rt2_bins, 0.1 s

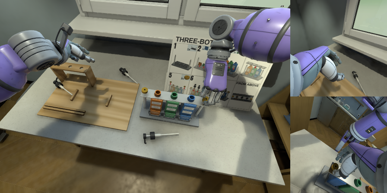R 448 -213 170, -1 2 -100, -99 12 1, 33, tips 15 23 125, 24 71 125, 7 71 126, -10 40 66. L 563 246 242, 44 -44 -78, -71 -71 0, 34, tips 15 -22 125, 24 -71 125, 7 -71 125, -10 -40 66. Base. Head 3 54. Camera 148 4 574, 58 3 -81, 5 -100 0

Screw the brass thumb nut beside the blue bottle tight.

0 128 128 125 127 126 153 168 128 128 128 128 128 128 128 128 128 128 128 128 128 128 128 128 128 128 164 128 128 128 128 128 128 128 128 128 128 128 128 128 128 128 128 128
